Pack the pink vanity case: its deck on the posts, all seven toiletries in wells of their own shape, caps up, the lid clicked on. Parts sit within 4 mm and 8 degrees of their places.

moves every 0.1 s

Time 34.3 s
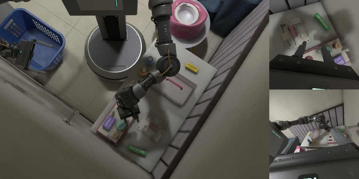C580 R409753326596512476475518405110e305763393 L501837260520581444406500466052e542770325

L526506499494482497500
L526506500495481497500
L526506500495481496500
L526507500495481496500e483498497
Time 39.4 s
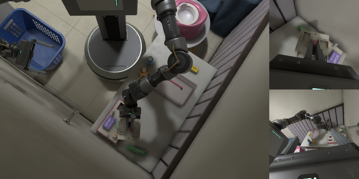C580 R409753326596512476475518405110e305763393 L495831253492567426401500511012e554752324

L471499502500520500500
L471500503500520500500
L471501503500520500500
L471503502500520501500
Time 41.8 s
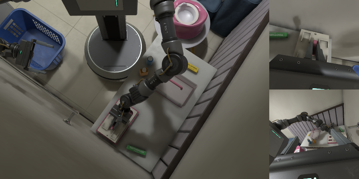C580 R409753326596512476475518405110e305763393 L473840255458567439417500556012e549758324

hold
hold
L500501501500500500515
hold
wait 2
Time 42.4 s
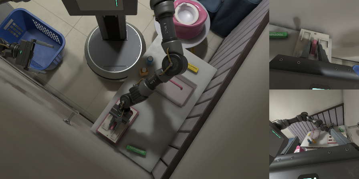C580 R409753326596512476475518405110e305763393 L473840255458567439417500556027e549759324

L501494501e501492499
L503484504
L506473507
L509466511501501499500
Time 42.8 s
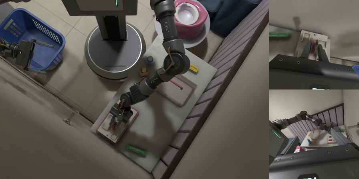C580 R409753326596512476475518405110e305763393 L474835256458567439417500556027e551754324

L510462514502501499500
L511461516503500498500
L511466515503500498500
L511473514502500498500
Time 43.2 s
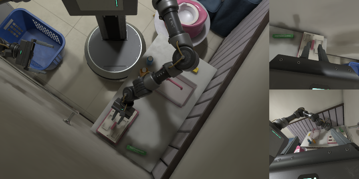C580 R409753326596512476475518405110e305763393 L479820262459569441417500556027e558741325

L508485511
L504493505
L501499501
hold
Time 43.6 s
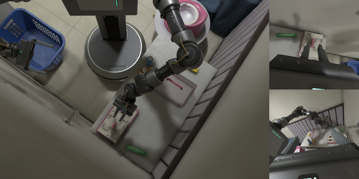C580 R409753326596512476475518405110e305763393 L481816265460570441417500556027e561738327

hold
hold
R499499501
R496496501500501502500
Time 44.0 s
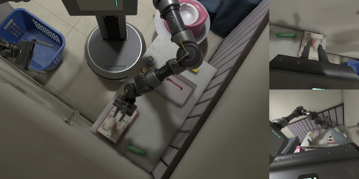C580 R409753326596512476475518405110e305763393 L481816265460570441418500557027e561738327

R492492502500501504500
R487488505501502507500
R484485507501502509500
R483481509501503511500e493451520
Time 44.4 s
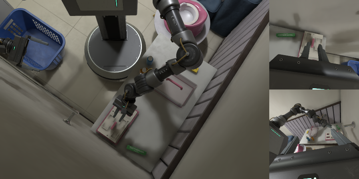C580 R404749327594521474471516406110e303753398 L481816265460570441418500557027e561738327

R484477511501504513500e496443523
R485475514502504515500e500436527
R488474516502504516500e506435527
R491475517502504516500e512434528
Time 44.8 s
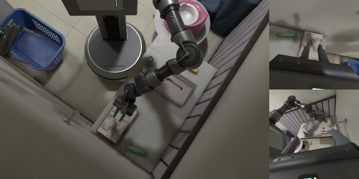C580 R397738333586542469462511408110e303728408 L481816265460570441418500557027e561738327

R494476517502505516500e517436529
R497478517503505516500
R500481517503505516500
R503485515503504514500
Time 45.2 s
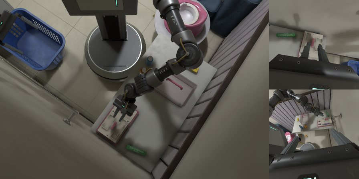C580 R396730340572560465454504411110e310704419 L481816265460570441418500557027e561738327

R503488513503504512500e524459519
R503492511502503510500
R503494508501502508500
R502496505501501504500
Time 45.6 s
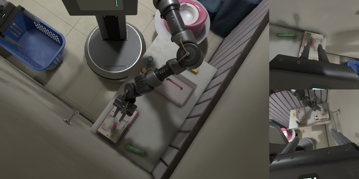C580 R397727344562570464450500413110e318691425 L481816265460570441418500557027e561738327

hold
R499500500500500500500
hold
hold
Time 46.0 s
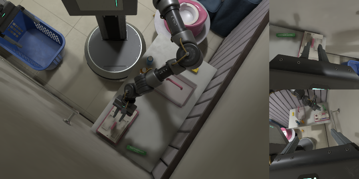C580 R397727344561571464450500413110e319690426 L480816265460570441418500557027e561738327

hold
hold
hold
B508500500
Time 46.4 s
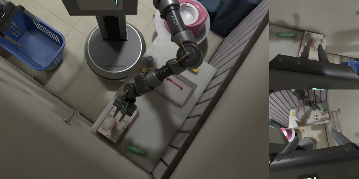C580 R397726344561571464450500413110e319690426 L481816265460570441418500557027e561738327

B523500500
B539500500
B549500500
B552500500
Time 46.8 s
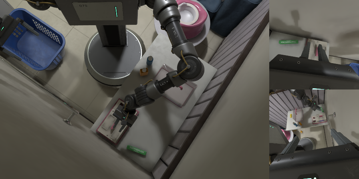C580 R398726331561570464450500413110e320690412 L481815251460570441417500556027e561738312

B545500500
B533500499
B515500499
hold
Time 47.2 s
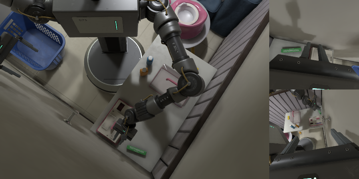C580 R398727314561571465450500413110e320690397 L481817235460571442418500557027e562738298

hold
hold
hold
hold
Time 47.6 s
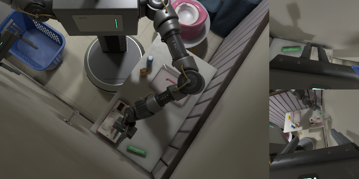C580 R398727316561571464450500413110e320690398 L481816237460570442418500557027e561738298

hold
hold
hold
hold
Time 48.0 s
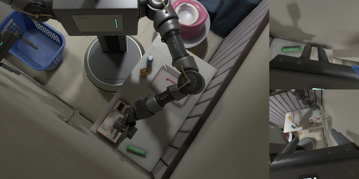C580 R398726316561570464450500413110e320690398 L481816237460570441418500557027e562738298

hold
L506503496501495501525
L511505493502489501500
L513508492502484501500
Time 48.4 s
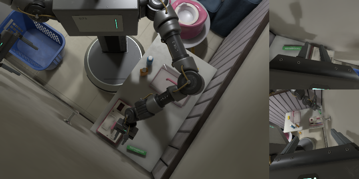C580 R398726316561571464450500413110e320690398 L484817235465571439413498549045e561739298

L511510493502482502500
L510512494502481502500
L510513494503480502500
L510513494503480502500
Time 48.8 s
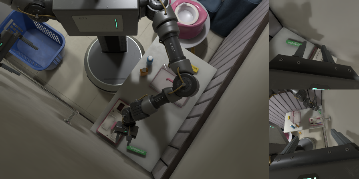C580 R398727316561571464450500413110e320690398 L488822233478572435404495527052e557742296

L510513494502481503500
L510513495502481503500
L510513495502481502500
L510513495502481502500e479509496
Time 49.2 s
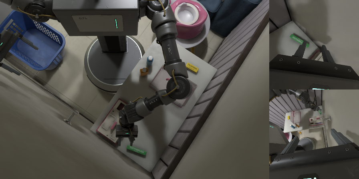C580 R398726316561571464450500413110e320690398 L492827230493574433400490500052e551747295

L509514496502481503500
L509513496501481503500
L510513496501481503500
L510513495501481503500
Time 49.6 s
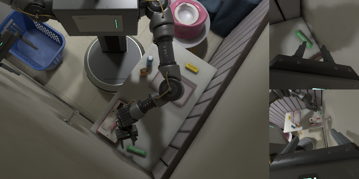C580 R398726316561571464450500413110e320690398 L496833228509575435405486471052e544752293

L510513495501481503500
L508513495501480503500
L508513496501481502500
L508513496500481502500
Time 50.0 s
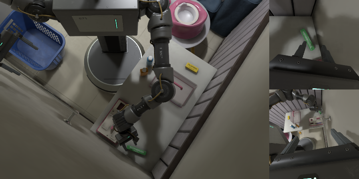C580 R398726316561571464450500413110e320690398 L499838227523577440417483447052e535758293

L509514496500481503500
L509513496500481503500
L509513496500481503500
L507514496500481503500
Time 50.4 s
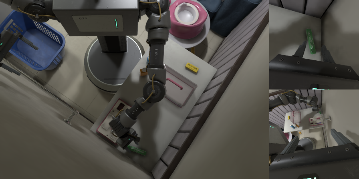C580 R398726316561571464450500413110e320690398 L503844225534578448435480427052e526763294

L507514496500482503500
L508516495499485502500
L508517494499490501500
L506512496
